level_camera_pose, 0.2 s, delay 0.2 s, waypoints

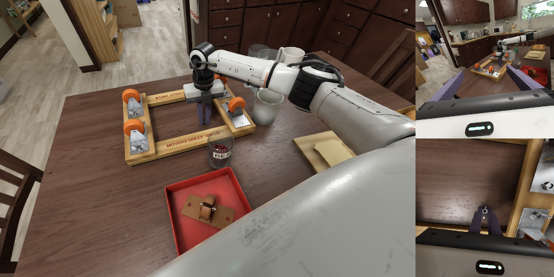R -14 490 496, 0 100 0, 96 0 28, 15. L -478 195 78, 53 17 83, 84 1 -54, 128. Base. Head -29 50. Camera 504, 0 77 64, 100 0 0
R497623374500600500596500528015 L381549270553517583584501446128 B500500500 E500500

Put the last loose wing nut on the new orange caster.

R497618374500600500596500528000 L381549269 B499500500
